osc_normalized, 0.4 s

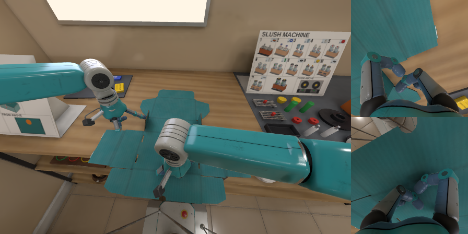R 279 10 792, 1 -2 -100, 93 36 0, 65, tips 0 23 85, 20 0 91, 0 102 103, -20 0 91. L 426 245 842, -1 4 -100, -37 93 4, 60, tips 0 -23 85, 19 0 91, 0 -96 108, -20 0 91. Base. Head 4 49. Camera 153 5 1221, 65 4 -76, 7 -100 0

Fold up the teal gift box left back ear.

[-0.004, 0.003, 0.044, -0.029, 0.172, -0.002, -0.02, 0.000, 0.000, 0.000, 0.000, 0.000, 0.000, 0.000, 0.000, 0.000, 0.000, 0.000, 0.000, -0.089, -0.249, -0.161, 0.110, 0.052, 0.257, 0.06, 0.000, 0.000, 0.000, 0.000, 0.000, 0.000, 0.000, -0.001, 0.002, 0.000, 0.000, 0.000, 0.000, 0.000, 0.000, 0.000, 0.000]
